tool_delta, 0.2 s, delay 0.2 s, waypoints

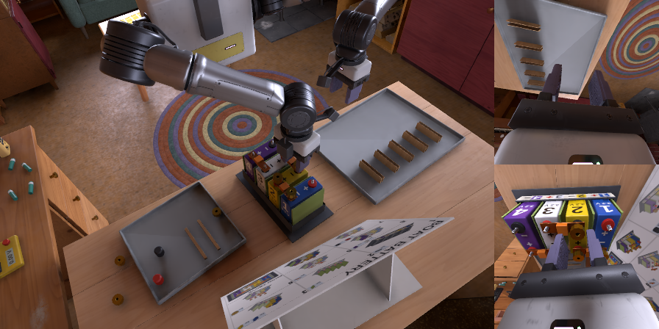R 56 634 493, 0 100 0, 68 0 -73, 33. L 198 591 678, 0 100 0, -56 0 83, 47. Base. Camera 799, -8 79 61, 100 10 0

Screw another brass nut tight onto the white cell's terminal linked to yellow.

R421469491500500445500 L501500501500500499500 B499500500
